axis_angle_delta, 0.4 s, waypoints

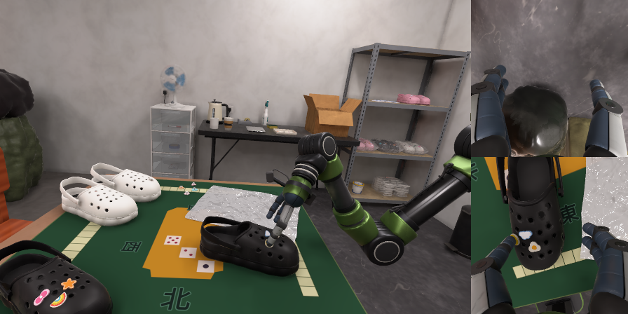R 631 -185 836, 37 -6 -93, -24 -97 -3, 106, tips 0 -63 145, 12 59 147, -12 60 147. L 564 221 372, 20 0 -98, -98 0 -20, 126, tips 0 75 145, 12 -74 147, -12 -74 147. Camera 777 384 1192, -6 -95 -29, -100 3 8

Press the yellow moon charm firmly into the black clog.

right position: 0.2 0.7 0.9; rotation: -0.86 0.50 -0.07 2.1; gripper: 9.0; thumb: 0.0 1.5 0.3; index: 0.0 0.0 0.0; middle: 0.0 0.0 0.0
left position: 0.0 0.0 0.0; rotation: 0.65 0.76 0.05 0.1
